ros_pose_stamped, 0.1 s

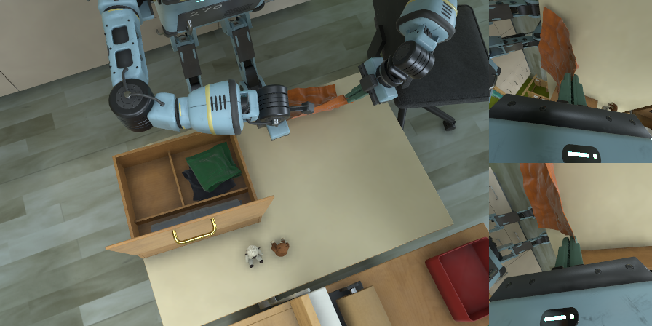R 468 10 952, -18 14 -97, 98 -1 -18, 2. L 467 243 954, -17 -46 -87, 98 0 -19, 2. Base. Camera 902 -242 2017, -31 13 -94, 35 94 1
right_pose: {position: {x: 0.4680, y: 0.0104, z: 0.9523}, orientation: {x: -0.711, y: -0.694, z: 0.015, w: 0.115}}
right_gripper: {position: 0.0018}
left_pose: {position: {x: 0.4666, y: 0.2426, z: 0.9535}, orientation: {x: 0.669, y: 0.698, z: -0.233, w: 0.102}}
left_gripper: {position: 0.0019}
base: {forward: 0.0000, left: 0.0000, turn_left: 0.000}

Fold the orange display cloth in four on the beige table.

right_pose: {position: {x: 0.4982, y: 0.0098, z: 0.9314}, orientation: {x: -0.711, y: -0.696, z: 0.004, w: 0.101}}
right_gripper: {position: 0.0000}
left_pose: {position: {x: 0.4957, y: 0.2444, z: 0.9326}, orientation: {x: 0.673, y: 0.697, z: -0.220, w: 0.110}}
left_gripper: {position: 0.0047}
base: {forward: 0.0001, left: 0.0000, turn_left: 0.000}
